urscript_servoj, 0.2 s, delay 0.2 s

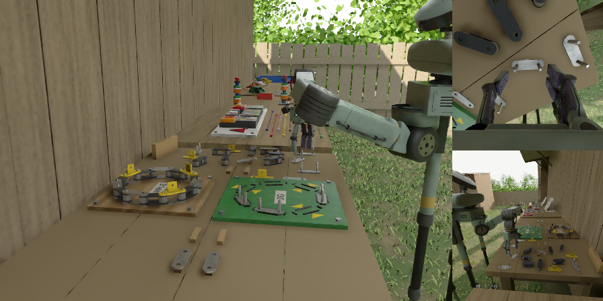R joints -32 109 72 121 65 95 -57, 544 -208 59, 0 0 -100, -59 -81 -1, 72. Torso joints 575. Base. Camera 641 1258 412, 12 -96 -25, -99 -12 0
servoj([-0.5587, 1.8997, 1.2603, 2.1119, 1.1336, 1.6562, -0.9942])
rq_move(103)
set_torso([0.575])
set_base([0.000, 0.000, 0.0000])

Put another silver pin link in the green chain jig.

servoj([-0.5592, 1.8787, 1.2984, 2.1382, 1.1703, 1.6278, -0.9947])
set_base([0.000, 0.000, 0.0001])
